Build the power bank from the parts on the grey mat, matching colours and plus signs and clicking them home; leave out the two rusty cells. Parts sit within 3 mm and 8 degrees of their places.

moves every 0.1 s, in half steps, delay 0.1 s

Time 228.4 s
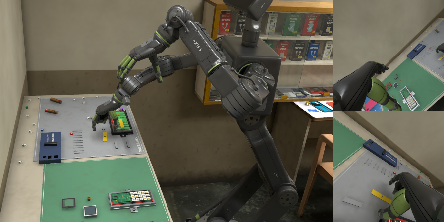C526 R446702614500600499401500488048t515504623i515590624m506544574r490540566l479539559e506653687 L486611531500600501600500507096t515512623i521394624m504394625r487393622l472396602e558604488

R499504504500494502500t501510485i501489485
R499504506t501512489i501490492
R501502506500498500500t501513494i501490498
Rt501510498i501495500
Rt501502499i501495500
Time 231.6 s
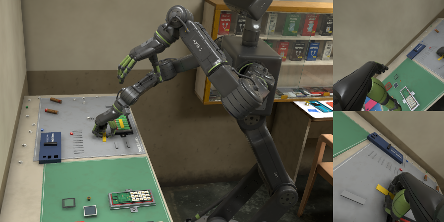C526 R445714615499600499401499484003t517533606i518559607m507544570r490540561l479539555e508657686 L486611531500600501600500507096t515512623i521394624m504394625r487393622l472396602e558604488

R503476503
R504450507m500500497r500501497l500500498
R508434529500498500500
R517440558500496500500m500500497l500501498
R523462595500494500500e522476591
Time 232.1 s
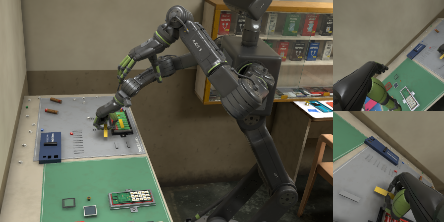C526 R446704619500600500401500483003t517533607i519559607m507544565r491541557l479540552e508653690 L486611531500600501600500507096t515512623i521394624m504394625r487393622l472396602e558604488

R529484623500492500500t500505497m500501498r499501499l500501499e541478612
R532498634500492498500e556478615
R531500630500492498500e564478605
R525500605500494500500r500502499e554478578
R520502573500494500500
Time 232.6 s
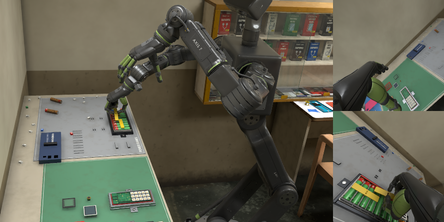C526 R454701651500600500403499477004t517533607i519559607m507545563r490542556l478541551e520647718 L486611531500600501600500507096t515512623i521394624m504394625r487393622l472396602e558604488

R512508536
R505514511
hold
R500502500
hold
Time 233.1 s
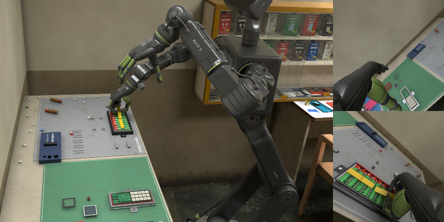C526 R456704658500600500403500475004t517533607i519559607m507545563r490543556l478541551e526646725 L486611531500600501600500507096t515512623i521394624m504394625r487393622l472396602e558604488

hold
R500504500492512490500
R498510500482520482500
R498510500487514487500
R500508500
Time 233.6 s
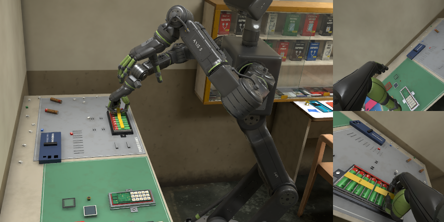C526 R455705657508599492402506483004t517533607i519559607m507545563r490543556l478541551e525646725 L486611531500600501600500507096t515512623i521394624m504394625r487393622l472396602e558604488

R502506500
R502506502
R502508502
R502508502t500503499i500497499
Rt500501500i500499500
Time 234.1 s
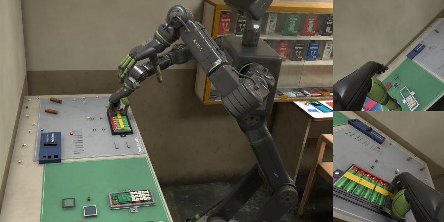C526 R455707657508599491402507484004t517533606i518559607m507545563r490543556l478541551e525647724 L486611531500600501600500507096t515512623i521394624m504394625r487393622l472396602e558604488

Rt500499500i500501500
Rt500497500i500503500
Rt500495500i500505500
hold
Ri499505501
hold
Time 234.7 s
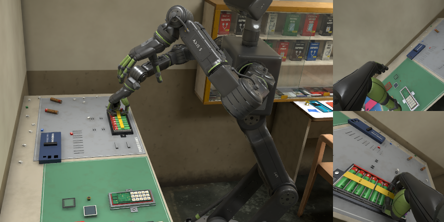C526 R455708657508599491402507484009t517529606i519561607m507545563r490543556l478541551e525647724 L486611531500600501600500507096t515512623i521394624m504394625r487393622l472396602e558604488

Ri499504501
hold
hold
R502498502
R502496502
R500488502
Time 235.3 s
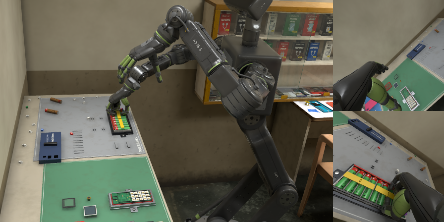C526 R455707657508599491402507484012t517528606i518565607m507545563r490543556l478541551e525647724 L486611531500600501600500507096t515512623i521394624m504394625r487393622l472396602e558604488

R504480501
R521482502512490497500m500499504r500499502l500498502
R535492501521480493500i500499500m500500506r500498506l500498505
R527506500517484494500m500500506r500499504l501498505
R513516501m500500506r500497504l500500502
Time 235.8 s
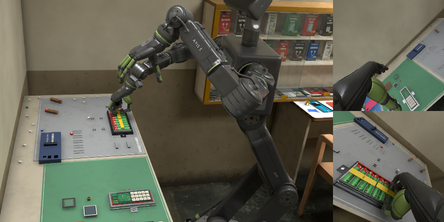C526 R459705658511599500403511477012t517528606i517566608m507544567r490542558l478540553e525645725 L486611531500600501600500507096t515512623i521394624m504394625r487393622l472396602e558604488

R505520503m500499505r500498504l500500502
R507524503i500501501
R509530502
R509534504i499503503r500501501l501500502
R511532504i499504505r500501501
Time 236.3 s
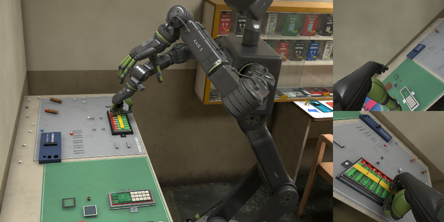C526 R460707658510599502404510475010t517528606i518563604m507543573r490539564l478539557e525646724 L486611531500600501600500507096t515512623i521394624m504394625r487393622l472396602e558604488

Ri498505507
Ri498506508
Ri498507509
R515524503i497509510
R515496503i497510510
R513466503i497510509e493476506
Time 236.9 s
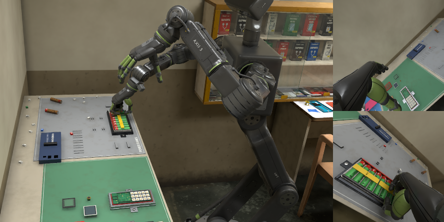C526 R459707658509600502404509475010t517528606i518562605m507543573r490540565l479539559e525647724 L486611531500600501600500507096t515512623i521394624m504394625r487393622l472396602e557604488

R505440503i498508505
R500426502i500499499
R502448502i501495495r500500501
R504480501i501494495m499500501l500500501
hold
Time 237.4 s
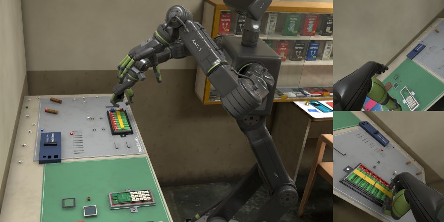C526 R461694658512599503404512475013t517528606i516569611m507543573r490540565l479539559e524640726 L486611531500600501600500507096t515512623i521394624m504394625r487393622l472396602e558604488

hold
Ri500499499
hold
Rt500500501i500501502m500500501
Rt501494509i499509511m500501511
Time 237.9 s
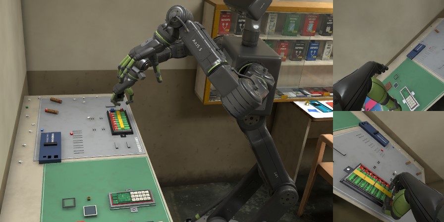C526 R461694658512599503404512475011t517528606i517566608m506543574r490540566l479539560e524640726 L486611531500600501600500507096t515512623i521394624m504394625r487393622l472396602e558604488

Rt500480517i501523517m499512533
Rt499468516i504533513m498542547
Rt498469507i504526505m501555537
Ri506511500m502548516
Rt499490498i504505499m502527502
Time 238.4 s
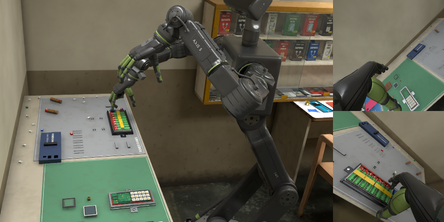C526 R461694658512599503404512475087t516494625i520603625m505589626r490540566l479539560e524640726 L486611531500600501600500507096t515512623i521394624m504394625r487393622l472396602e558604488

hold
hold
B500500502
B503500509
B506499521
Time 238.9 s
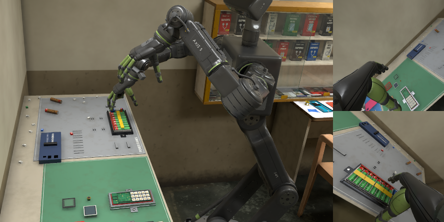C526 R461694658512599503404512475096t516487623i524604625m506606626r490540566l479539560e524640726 L486611530500600501600500508096t515512623i521394624m504394625r487393622l472396602e558604488

B510499534
B513498545
B515498555
B517498563
B520498570
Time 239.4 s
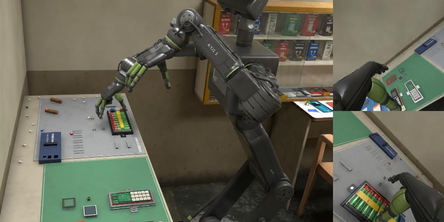C526 R449694636511599505409512460096t516487623i524604625m506606626r490540566l479539560e504640715 L494611515500600501597500524096t515512623i521394624m504394625r487393622l472396602e570604485

B521498574
B521498576
B521499576
B521498574
B520498570
